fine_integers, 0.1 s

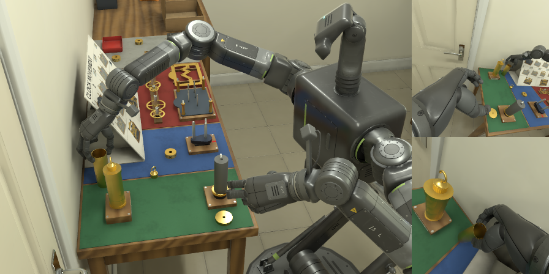R 673 -241 118, 0 0 -100, 99 16 0, 38, tips 15 20 124, 24 72 125, 6 74 125, -10 40 64, -21 39 58. L 414 174 262, -4 -77 -64, -100 5 0, 56, tips 15 -11 124, 23 -82 126, 6 -83 125, -10 -40 66, -21 -39 60. Base. Camera 795 825 969, -31 -73 -61, -92 40 0
67342,-24131,11846,-20337,-23886,4,3777,1536,2025,12447,2375,7227,12513,623,7378,12529,-976,4005,6422,-2120,3881,5819,41379,17420,26157,16509,-17319,7723,5645,1487,-1104,12445,2344,-8227,12582,608,-8270,12524,-978,-4015,6591,-2109,-3946,5955,0,0,0

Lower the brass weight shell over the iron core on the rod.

67308,-24077,12726,-20337,-23889,4,2277,1616,3104,12233,2289,6619,12429,628,6678,12337,-976,4004,6134,-2024,3981,5530,41377,17424,26162,16510,-17321,7723,5684,1490,-1081,12444,2341,-8206,12582,603,-8204,12528,-983,-4047,6556,-2085,-3946,5973,2,5,-1
